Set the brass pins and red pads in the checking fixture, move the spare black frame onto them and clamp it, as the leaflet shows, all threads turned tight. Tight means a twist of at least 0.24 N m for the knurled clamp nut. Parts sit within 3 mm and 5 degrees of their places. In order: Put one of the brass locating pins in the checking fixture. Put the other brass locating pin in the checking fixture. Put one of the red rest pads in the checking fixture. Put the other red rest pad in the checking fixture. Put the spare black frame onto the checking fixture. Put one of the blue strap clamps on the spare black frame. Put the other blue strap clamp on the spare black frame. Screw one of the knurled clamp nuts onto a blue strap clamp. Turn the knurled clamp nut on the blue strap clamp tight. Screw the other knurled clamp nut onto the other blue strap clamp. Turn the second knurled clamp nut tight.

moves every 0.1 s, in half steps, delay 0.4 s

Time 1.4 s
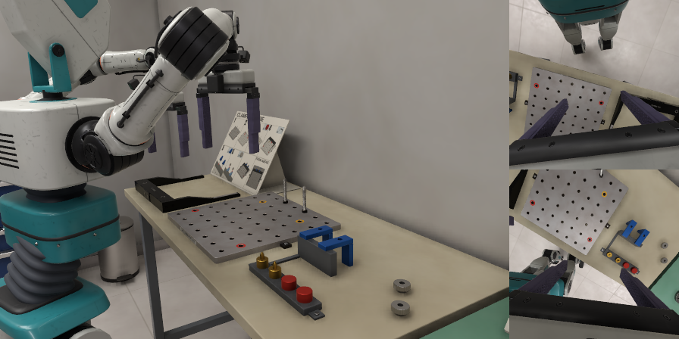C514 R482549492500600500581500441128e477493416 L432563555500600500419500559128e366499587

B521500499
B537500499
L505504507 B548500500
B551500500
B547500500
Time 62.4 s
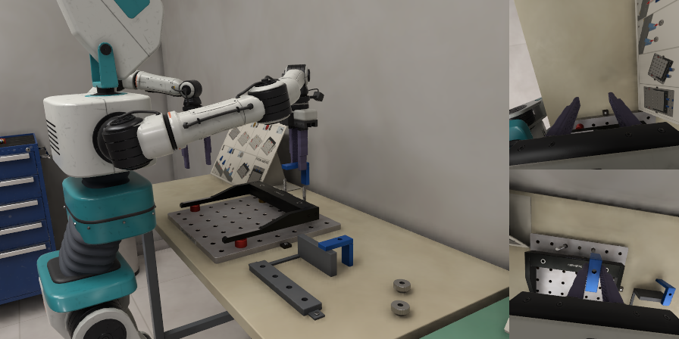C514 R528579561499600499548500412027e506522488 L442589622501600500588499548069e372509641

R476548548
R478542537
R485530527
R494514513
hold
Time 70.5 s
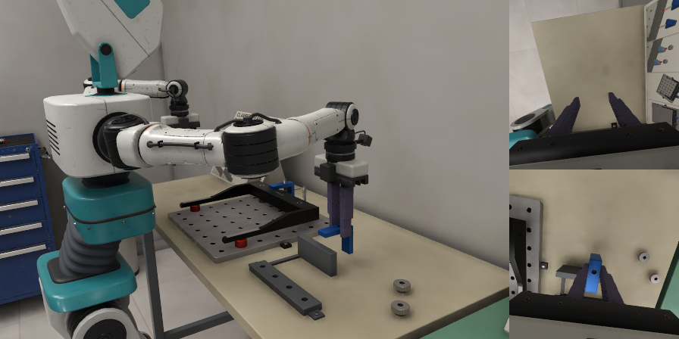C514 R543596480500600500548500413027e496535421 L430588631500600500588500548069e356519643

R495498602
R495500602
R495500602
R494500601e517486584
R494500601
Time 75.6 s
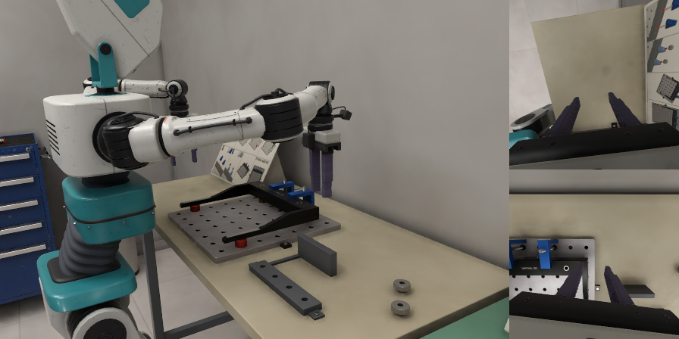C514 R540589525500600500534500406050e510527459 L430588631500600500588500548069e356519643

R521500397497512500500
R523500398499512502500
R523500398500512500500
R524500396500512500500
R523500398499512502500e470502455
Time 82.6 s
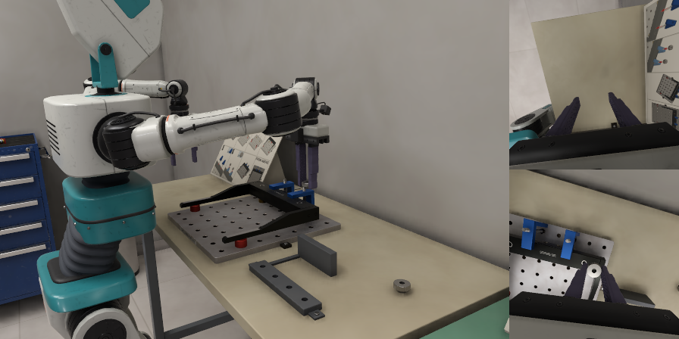C514 R531587542500600499558499419033e510526470 L430588631500600500588500548069e356519643

R477508584501486498500
R480510578501488498500
R481514571501488498500
R485514556501490498500
R491510537501494498500
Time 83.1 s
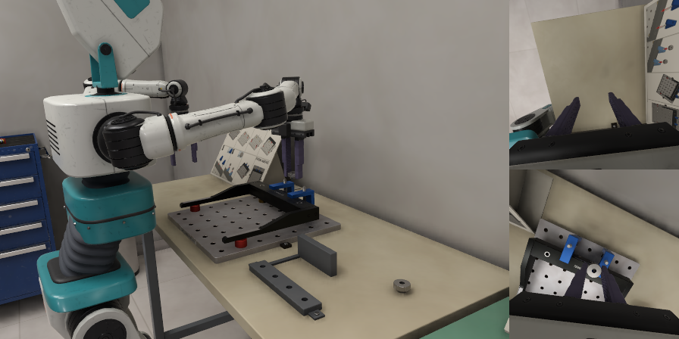C514 R524588569500600500571500430033e504527497 L430588631500600500588500548069e356519643

R497504519
hold
hold
R500500500
hold
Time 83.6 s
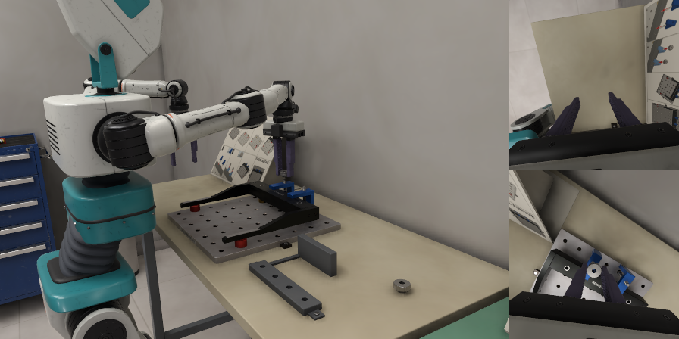C514 R519591586500600500578500437033e493529516 L430588631500600500588500548069e356519643

R500508500
R500516500
R501518498
R501516498
R500510500
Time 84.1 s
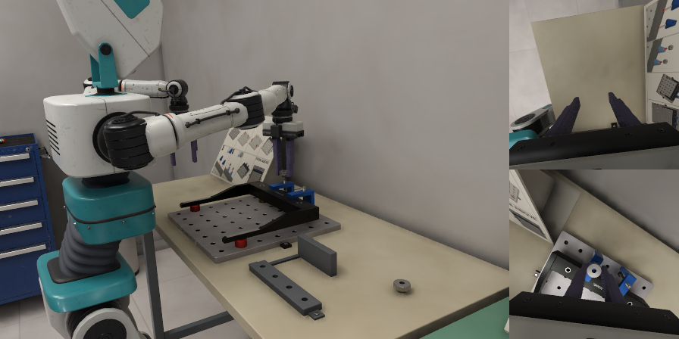C514 R519591587500600500578500437033e492529516 L430588631500600500588500548069e356519643

R500504500
hold
hold
R500502500500544500500
R500502500500590500500
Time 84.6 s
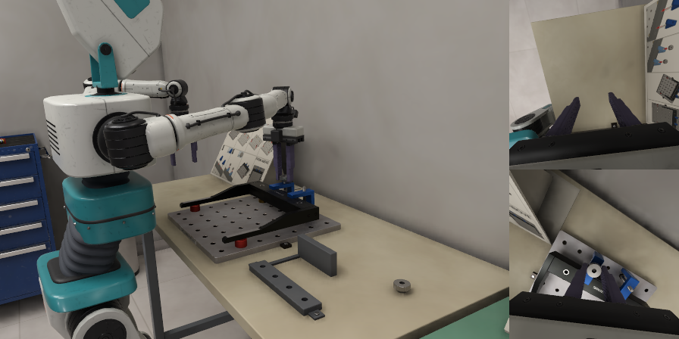C514 R519595587500600500578500437033e493531516 L430588631500600500588500548069e356519643

R500502500500604500500
R500502500500606500500
R500502500500606500500
R500502500500606500500
R501502498502606501500
R501502498502606501500
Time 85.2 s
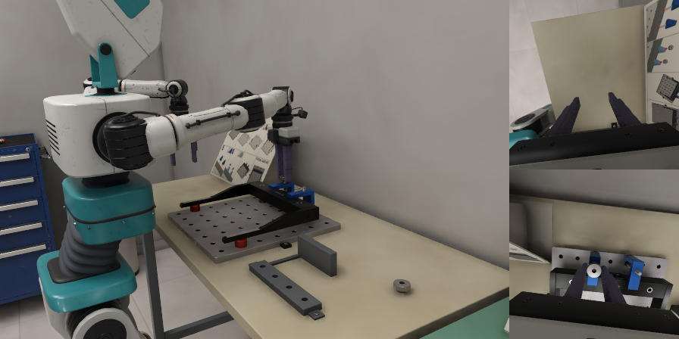C514 R519595587500600500535500406033e493531516 L430588631500600500588500548069e356519643

R501502498500606500500
R501502498500606500500
R501502498500606500500
R500502497500606500500
R500502497500606500500
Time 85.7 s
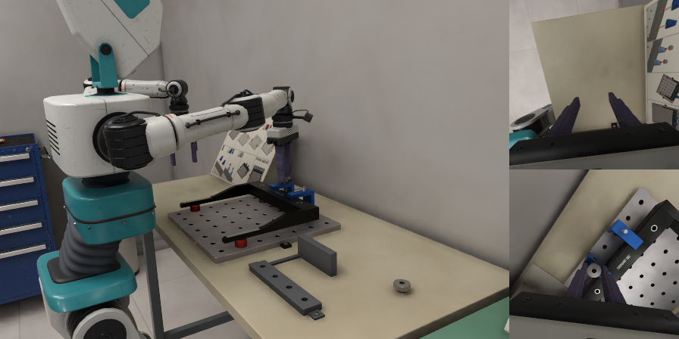C514 R519595587500600500439500421033e493531516 L430588631500600500588500548069e356519643

R500502497499606502500
R500502497499606502500e496492505
R498502499500606500500
R498502499500604500500
R498502499499604502500
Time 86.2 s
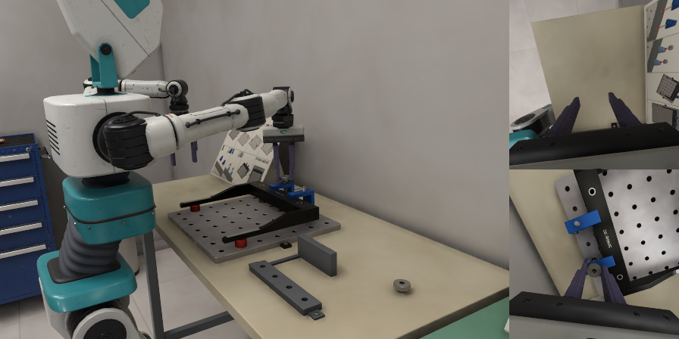C514 R519595587500600501401500510033e493531516 L430588631500600500588500548069e356519643

R498502499499606502500
R498502499500606500500
R498502499500606500500
R498502499500606500500
R498502499500606500500
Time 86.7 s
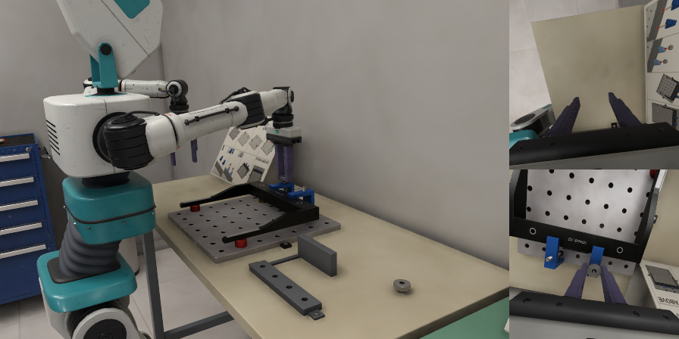C514 R519595587500600500455500590033e492529517 L430588631500600500588500548069e356519643

R498502499500606500500
R498502499500606500500
R500502500500604500500
R500502500500604500500
R500502500500598500510
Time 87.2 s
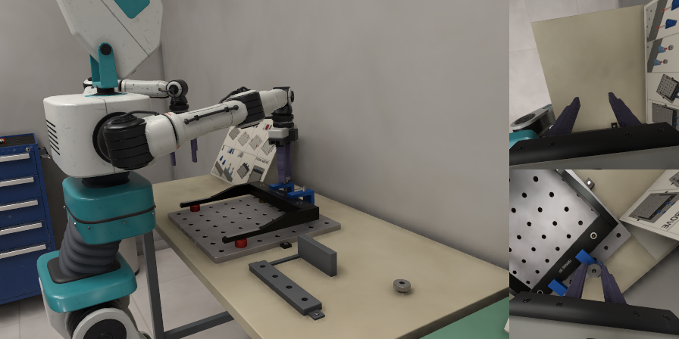C514 R519595587500600500553500585033e492529516 L430588631500600500588500548069e356519643

R500502500500562500500
hold
hold
hold
hold
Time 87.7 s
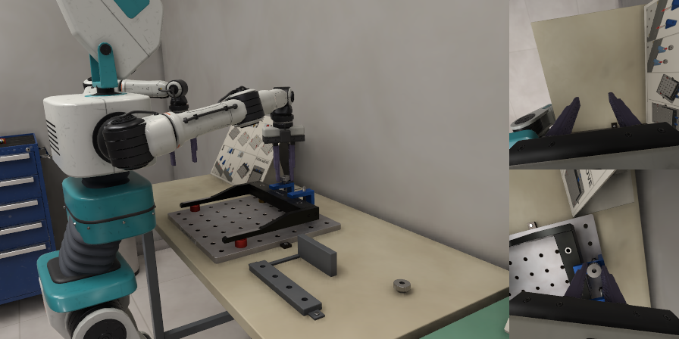C514 R519596587500600500600500503033e492528517 L430588631500600500588500548069e356519643

R499500502500454500500
R500500500500410500500
R500500500500394500500
R500500500500392500500
R500500500500394500500
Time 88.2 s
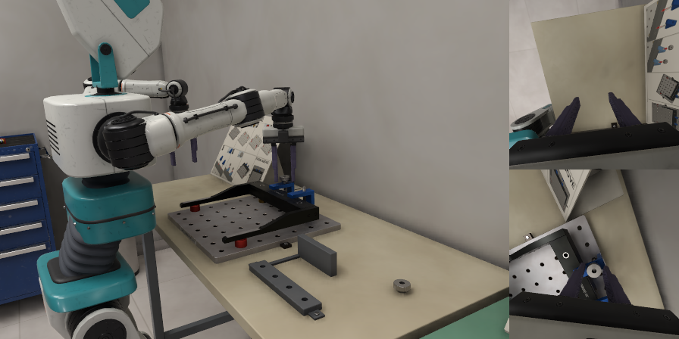C514 R519596587500600500600500498043e492528517 L430588631500600500588500548069e356519643

R500500500500394500500
R500500500500392500500
R500500500500392500500
R500500500500394500500
R500500500500394500500
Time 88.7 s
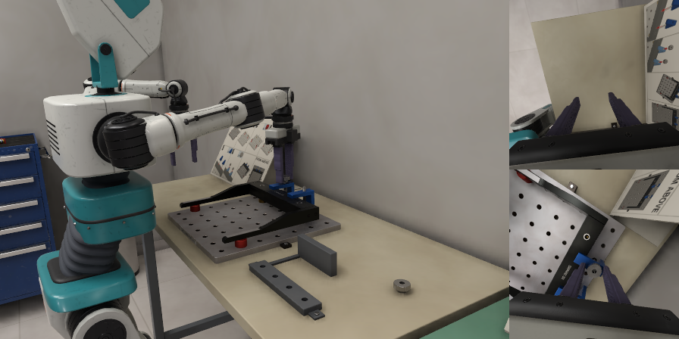C514 R519596587500600500555500584043e492529517 L430588631500600500588500548069e356519643

R500500500500392500500
R502498501500392500500
R502498501500394500500
R500500500500394500500
R500500500500392500500
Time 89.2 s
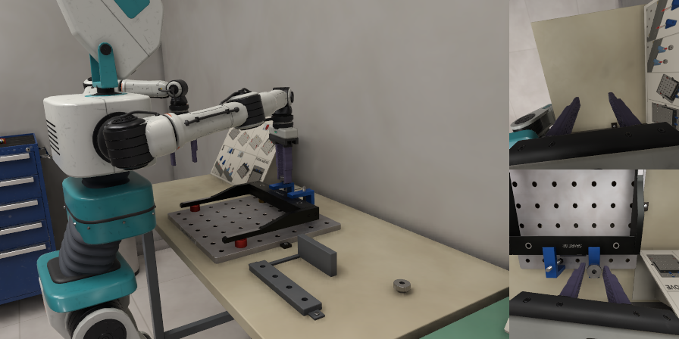C514 R519596587500600500456500590043e492530516 L430588631500600500588500548069e356519643

R500500500500392500500
R500500500500394500500
R500500500500394500500
R500500500500392500500
R500500500499392502500
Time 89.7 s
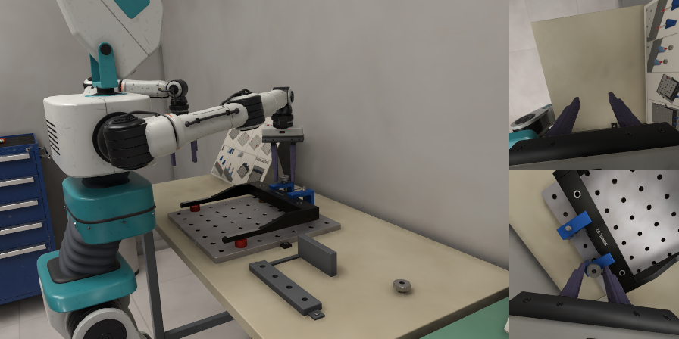C514 R519596587500600500400500509043e492530516 L430588631500600500588500548069e356519643

R500500500499394502500
R500500500500394500500
R498500499500392500500
R498500499500392500500
R500500500500394500500
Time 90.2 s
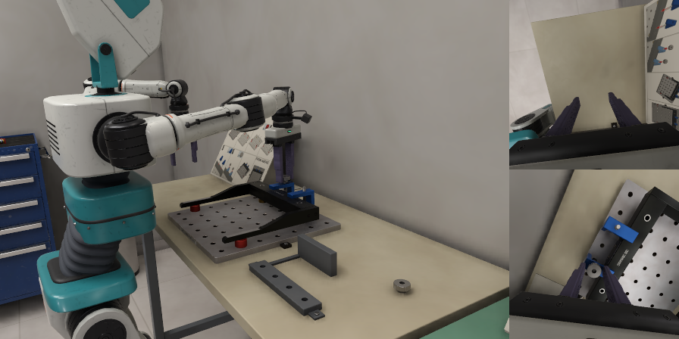C514 R519595587500600500441500419043e492531516 L430588631500600500588500548069e356519643

R503500500500394500500
R500500500500392500500
R500500500500400500500
R500500500500438500500
hold
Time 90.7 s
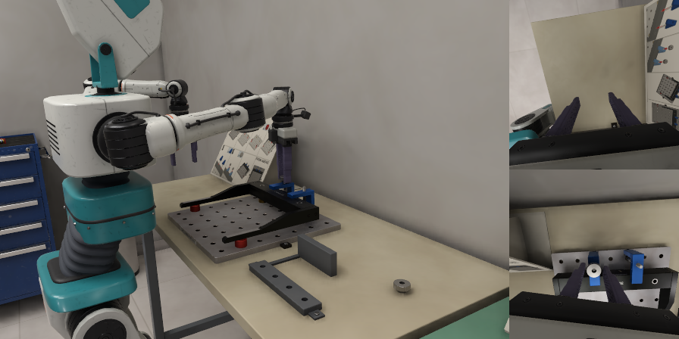C514 R519595587500600500538500408043e493531516 L430588631500600500588500548069e356519643

hold
R500500500500500500460
R500500500500500500460
R500500500500500500460
hold
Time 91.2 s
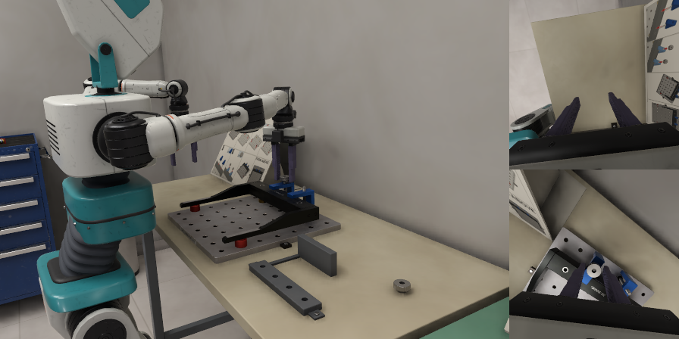C514 R519596587500600500583500445043e493531516 L430588631500600500588500548069e356519643

R500500500500500500460
R500500500500500500490
R500500500500500500490
R500500500500500500490
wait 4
R500500500500546500500
R500500500500592500500
R500500500500606500500
R500500500500606500500
R500500500500608500500
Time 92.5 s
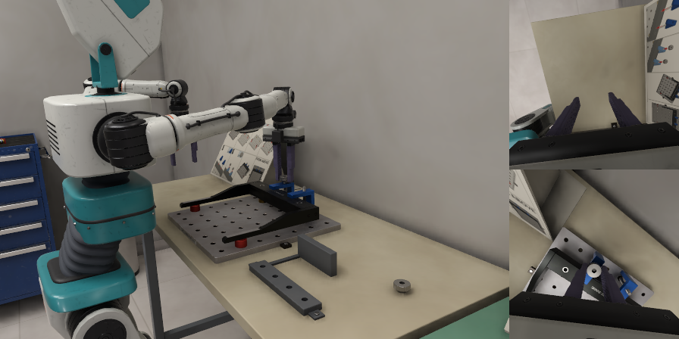C514 R519596587500600500583500445033e493531516 L430588631500600500588500548069e356519643

R501500498500608500500
R501500498500608500500
R501500498500608500500
R501500498500608500500
R501500498500606500500
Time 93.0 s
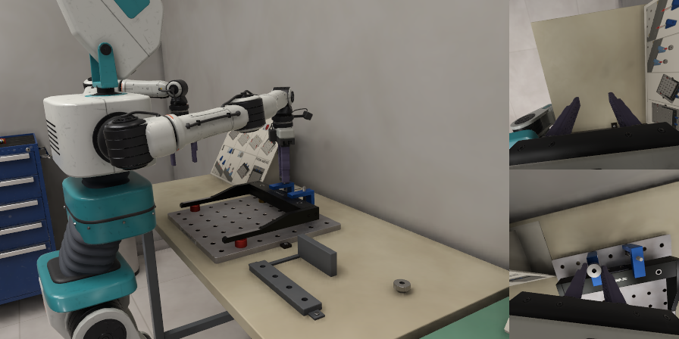C514 R519596587500600500502500400033e493531516 L430588631500600500588500548069e356519643

R501500498500606500500
R500500497499608502500
R500500497500608500500
R500500497500608500500
R500500497499608502500e496494502
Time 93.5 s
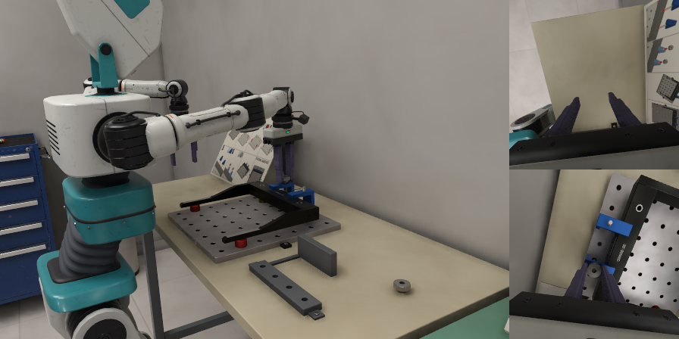C514 R519596587500600500416500446033e493531516 L430588631500600500588500548069e356519643

R500500497499608502500
R498500499500606500500
R498500499500606500500
R498500499500608500500
R498500499500608500500
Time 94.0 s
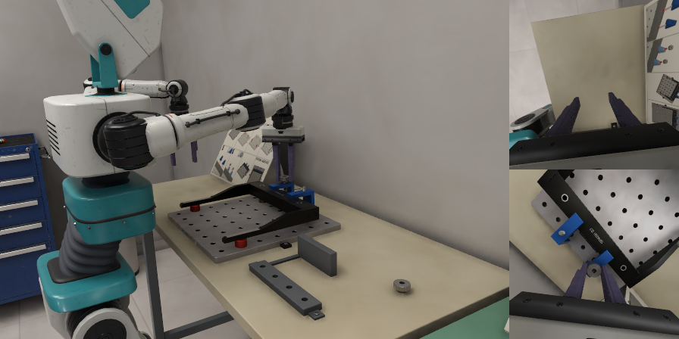C514 R519596587500600500411500545033e492530516 L430588631500600500588500548069e356519643

R498500499502608501500
R498500499502608501500
R498500499500606500500
R498500499500606500500
R498500499500608500500
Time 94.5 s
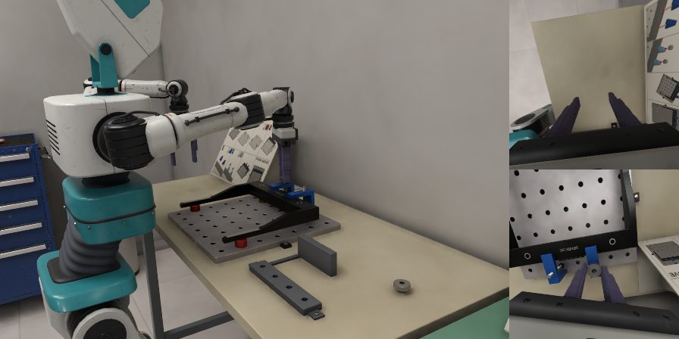C514 R519596587501600500492500600033e492529516 L430588631500600500588500548069e356519643

R498500499500608500500
R499500502500606500500
R500500500500600500510
R500500500500562500500
R500500500500520500500
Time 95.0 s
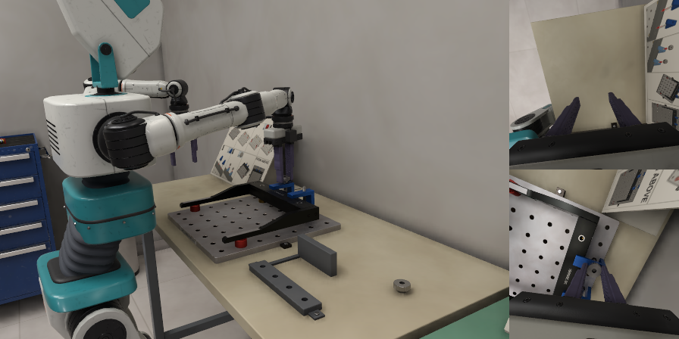C514 R519596587500600500581500558033e492529516 L430588631500600500588500548069e356519643

hold
R500500500500500500500
hold
hold
hold
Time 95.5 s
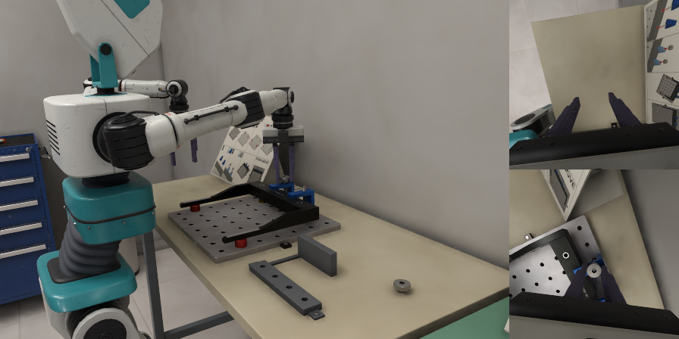C514 R519596587500600500600500493033e492529517 L430588631500600500588500548069e356519643

R500500500500454500500
R500500500500408500500
R500500500500394500500
R500500500500394500500
R500500500500394500500
R500500500500392500500
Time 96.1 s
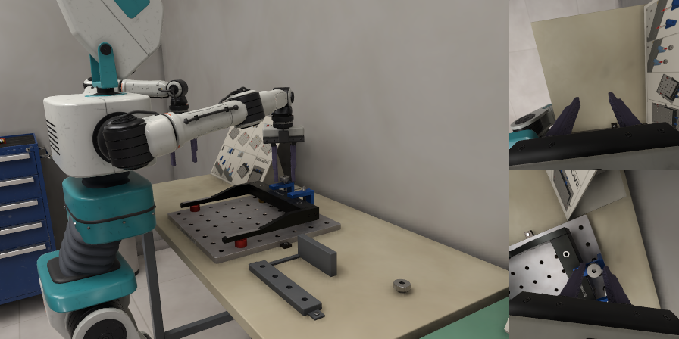C514 R519596587500600500600500508043e492529516 L430588631500600500588500548069e356519643

R500500500500392500500
R500500500500394500500
R500500500500394500500
R502500501500392500500
R502500501500392500500
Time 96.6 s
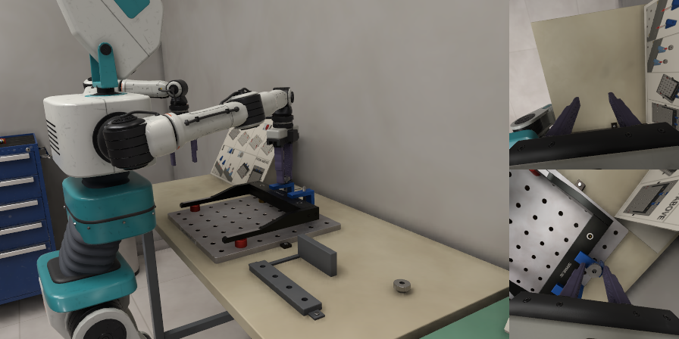C514 R519596587500600500545500589043e492529516 L430588631500600500588500548069e356519643

R500500500500394500500
R500500500500394500500
R500500500500392500500
R500500500500392500500
R500500500500394500500
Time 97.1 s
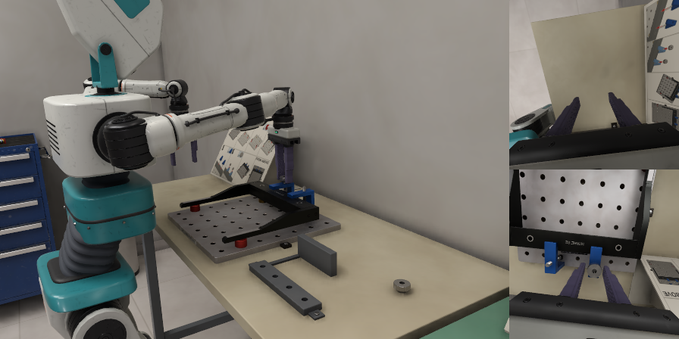C514 R519596587500600500447500585043e492530517 L430588631500600500588500548069e356519643

R500500500500394500500
R500500500500392500500
R500500500500392500500
R500500500500394500500
R500500500499394502500
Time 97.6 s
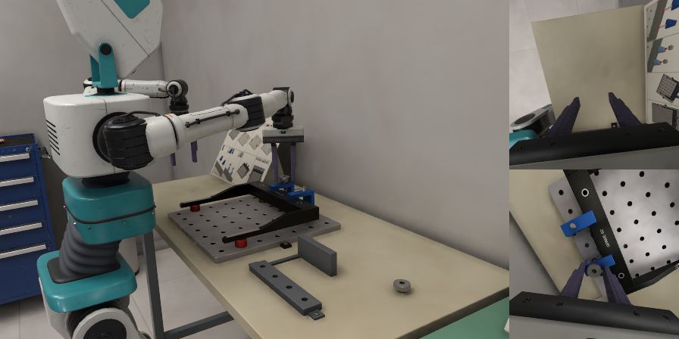C514 R519596587500600500400500499043e492531516 L430588631500600500588500548069e356519643

R500500500499392502500
R500500500500392500500
R500500500501392498500
R500500500500394500500
R500500500500394500500
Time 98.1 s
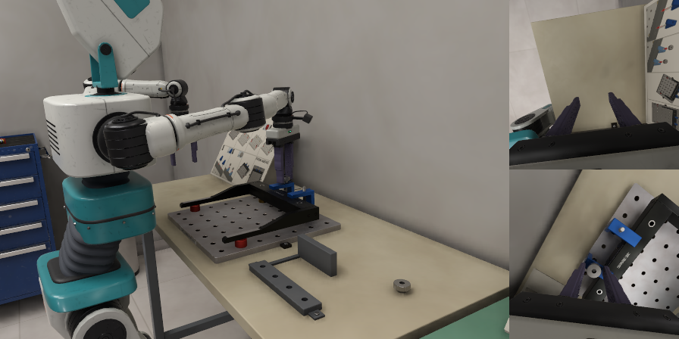C514 R519596587500600500449500414043e492531516 L430588631500600500588500548069e356519643

R499500502500392500500
R500500500500400500500
R500500500498438499500
hold
R500500500500498500500
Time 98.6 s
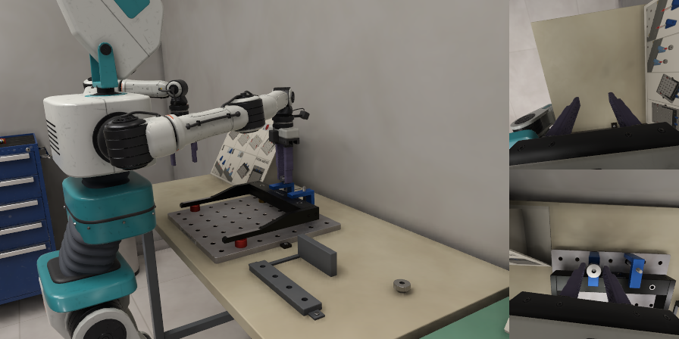C514 R519596587500600500548500412043e493532516 L430588631500600500588500548069e356519643

R500500500500500500460
R500500500500500500460
R500500500500500500460
hold
R500500500500500500490
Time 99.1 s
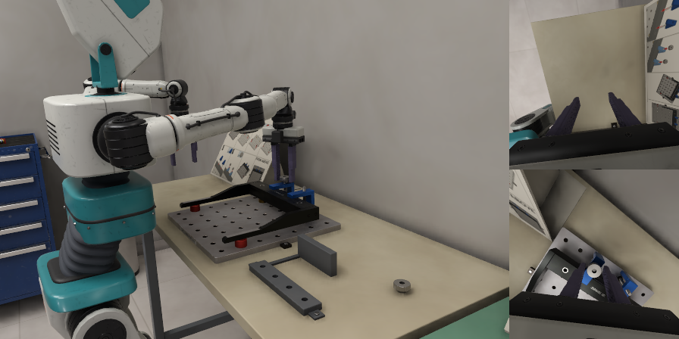C514 R519596587500600500583500445043e492532517 L430588631500600500588500548069e356519643

R500500500500500500490
R500500500500500500490
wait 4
R500500500500546500500
R500500500500592500500
R500500500500606500500
R500500500500608500500
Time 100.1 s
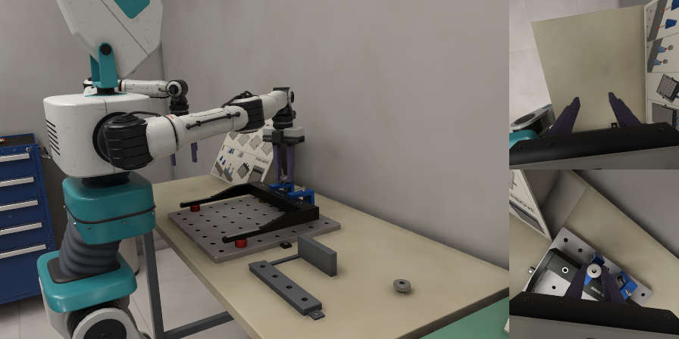C514 R519596587500600500583500445033e492532517 L430588631500600500588500548069e356519643

R500500500500608500500
R500500500500606500500
R500500500500606500500
R500500500500608500500
R500500500500608500500
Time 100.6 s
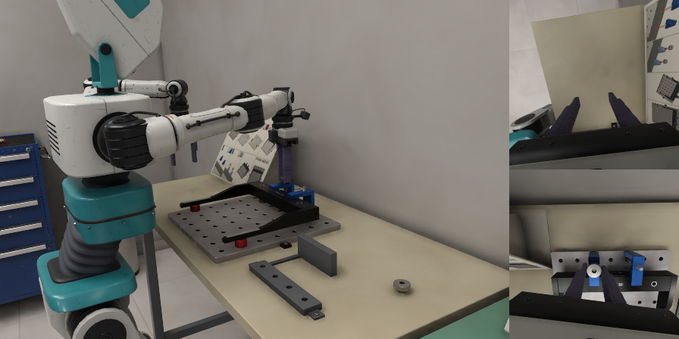C514 R519596587500600500522500403033e492532517 L430588631500600500588500548069e356519643

R500500500500608500500e500490497
R501500498500608500500
R501500498500608500500
R500500500500606500500
R498500499500606500500
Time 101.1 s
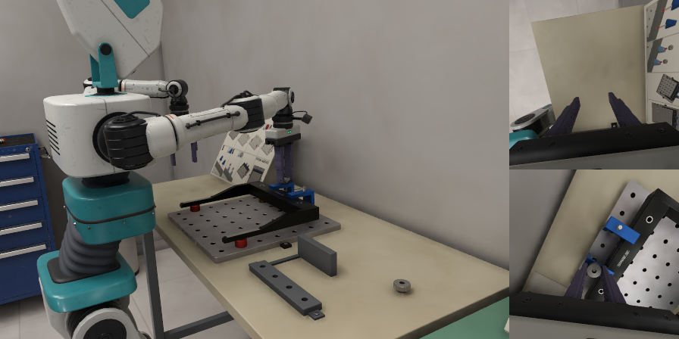C514 R519596587500600500428500430033e492531517 L430588631500600500588500548069e356519643

R498500499500608500500
R498500499500608500500
R498500499500608500500
R498500499500608500500
R498500499499606502500
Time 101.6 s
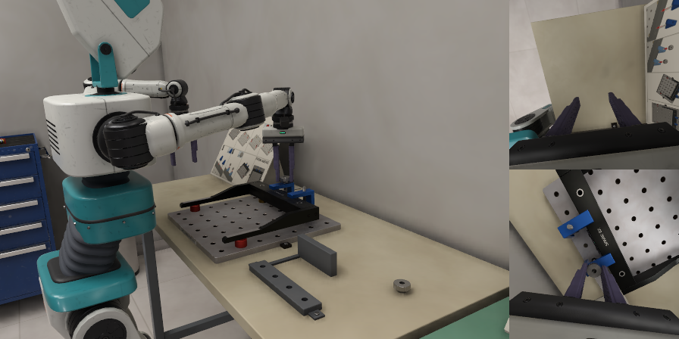C514 R519596587500600500403500525033e492530516 L430588631500600500588500548069e356519643

R498500499499606502500
R498500499500608500500
R498500499500608500500
R498500499500608500500
R498500499500606500500
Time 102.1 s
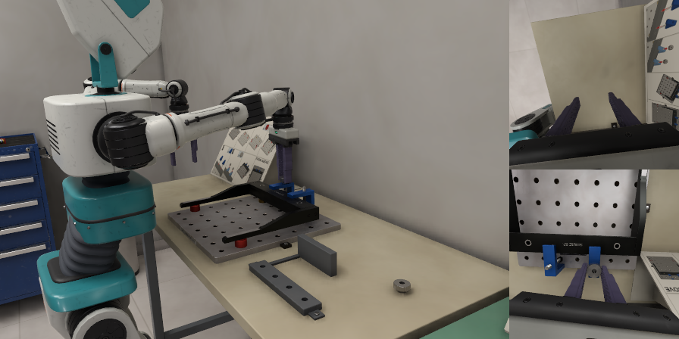C514 R519596587500600500472500596033e492529516 L430588631500600500588500548069e356519643

R500500500500606500500
R500500500500608500500
R500500500500608500500
R500500500500600500510
R500500500500562500500
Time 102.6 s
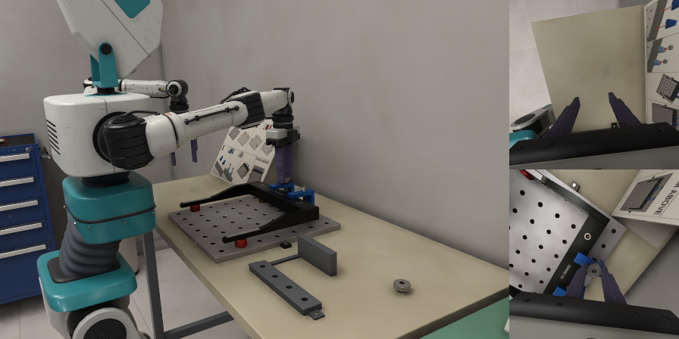C514 R519596587500600500568500574033e492529516 L430588631500600500588500548069e356519643

hold
hold
R500500500500500500500
hold
hold
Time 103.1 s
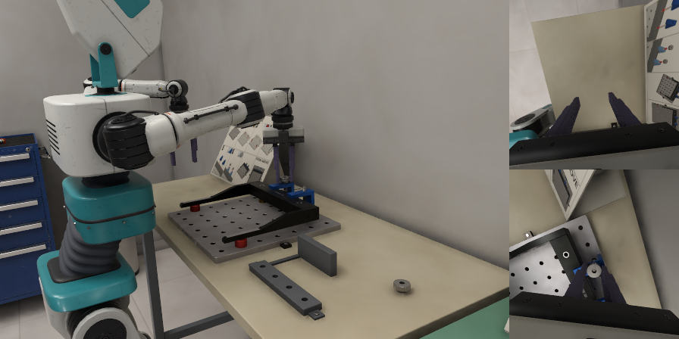C514 R519596587500600500600500495039e492528517 L430588631500600500588500548069e356519643

R500500500500454500500
R500500500500408500500
R500500500500394500500
R500500500500394500500
R500500500500392500500
R500500500500392500500
R500500500500394500500
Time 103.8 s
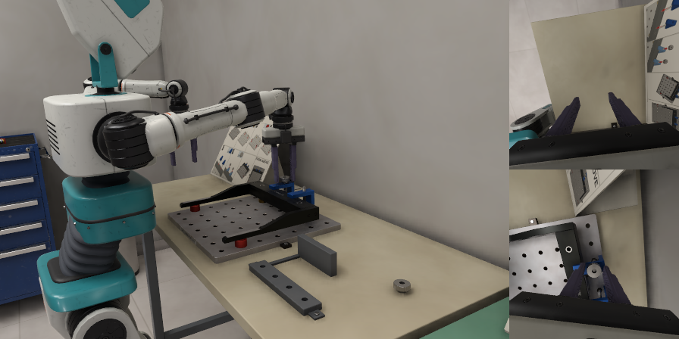C514 R519596587500600500596500527043e492529516 L430588631500600500588500548069e356519643

R500500500500394500500
R500500500500392500500
R500500500500392500500
R500500500500394500500
R500500500500394500500
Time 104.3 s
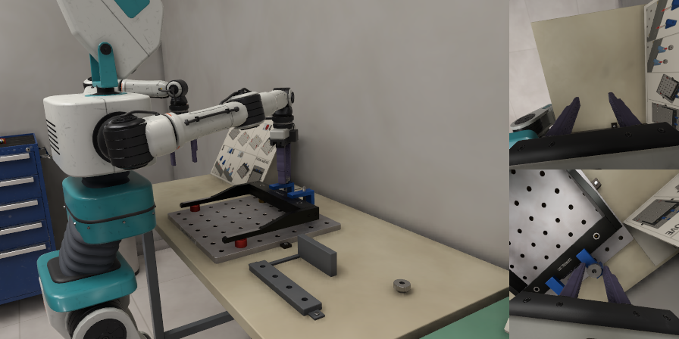C514 R519596587500600500527500596043e492530516 L430588631500600500588500548069e356519643

R500500500500392500500
R500500500500392500500
R500500500500392500500
R500500500500394500500
R500502500500394500500
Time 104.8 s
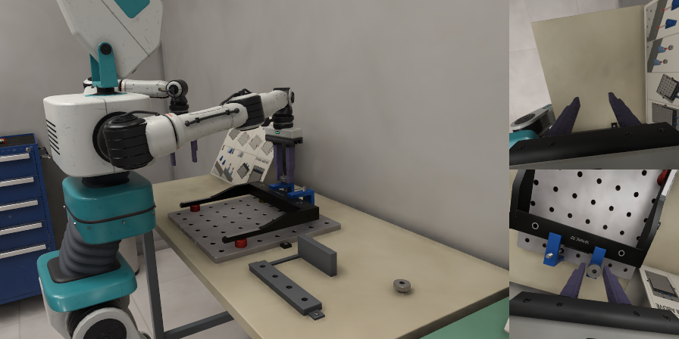C514 R519596587500600500431500573043e492530517 L430588631500600500588500548069e356519643

R500502500500392500500
R500500500500392500500
R500498500500394500500
R500500500500394500500
R500500500499392502500
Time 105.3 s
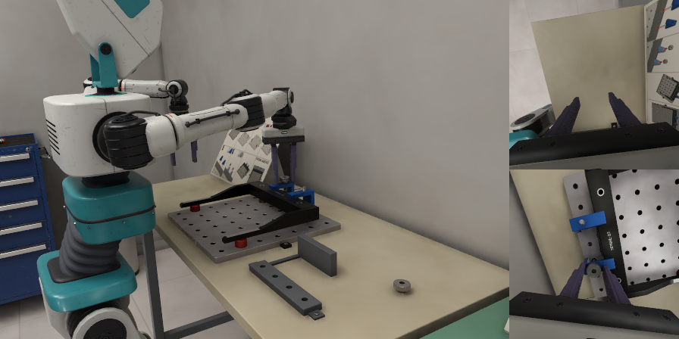C514 R519596587500600500402500478043e492531516 L430588631500600500588500548069e356519643

R500500500499392502500
R500500500500394500500
R500500500500394500500
R500500500500392500500
R500500500500392500500
